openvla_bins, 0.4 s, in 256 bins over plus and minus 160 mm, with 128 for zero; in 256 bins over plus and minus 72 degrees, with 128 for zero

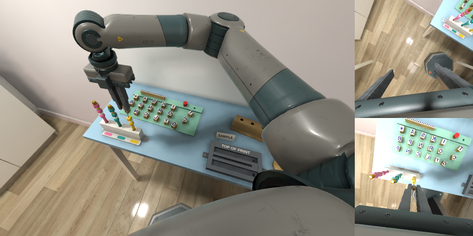R -199 -45 552, 0 60 80, 98 18 -13, 14. L -555 66 276, 0 60 80, 94 -28 21, 128. Base. Camera 651, 0 -60 -80

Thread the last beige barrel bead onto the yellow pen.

128 134 136 128 128 128 20 128 128 128 128 128 128 255 128 128 128
